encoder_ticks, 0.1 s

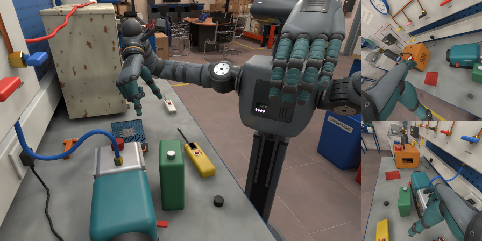R joints 56 87 -15 107 112 -85 27, 370 -284 247, -5 44 -89, 99 14 2, 72, tips 15 -12 123, 15 105 124, 6 44 74, -10 40 66, -22 39 60. L joints 141 21 -89 78 102 -98 58, 428 44 373, 0 0 -100, -100 0 0, 96, tips 15 37 106, 21 -130 107, 4 -130 108, -13 -131 105, -30 -123 85. Torso joints 685. Camera 818 71 506, -76 -44 -48, -49 87 -1
2684,3038,1874,3266,3328,1081,2360,72,15,-12,123,15,105,124,6,44,74,-10,40,66,-22,39,60,3650,2292,1031,2940,3203,933,2708,96,15,37,106,21,-130,107,4,-130,108,-13,-131,105,-30,-123,85,685

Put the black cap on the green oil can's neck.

2849,2930,1715,3292,3283,1071,2378,71,15,-12,123,16,106,124,6,43,74,-10,40,66,-21,40,60,3651,2294,1027,2947,3205,937,2712,96,15,37,106,21,-130,107,4,-130,108,-13,-131,105,-31,-125,83,687
